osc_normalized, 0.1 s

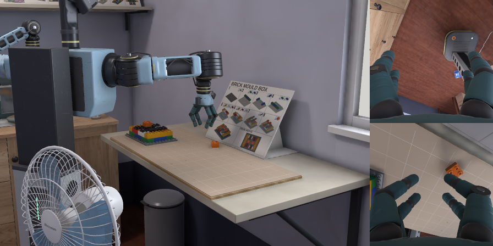R 501 -319 107, 0 0 -100, -14 -99 0, 39, tips 18 -27 131, 19 28 131, -19 27 131, -19 -27 131. L 286 420 298, 0 0 -100, 0 -100 0, 112, tips 19 66 131, 19 -66 131, -19 -66 131, -19 66 131. Base. Camera -1150 -1039 510, 88 43 -22, 44 -90 -1

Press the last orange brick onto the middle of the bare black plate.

[-0.004, -0.077, -0.049, -0.004, -0.002, -0.031, 0.30, 0.000, 0.000, 0.000, 0.000, 0.000, 0.000, 0.000, 0.000, 0.000, 0.000, 0.000, 0.000, 0.000, 0.000, 0.000, 0.000, 0.000, 0.000, -1.00, 0.000, 0.000, 0.000, 0.000, 0.000, 0.000, 0.000, 0.000, 0.000, 0.000, 0.000, 0.000, 0.000, 0.000, 0.000]
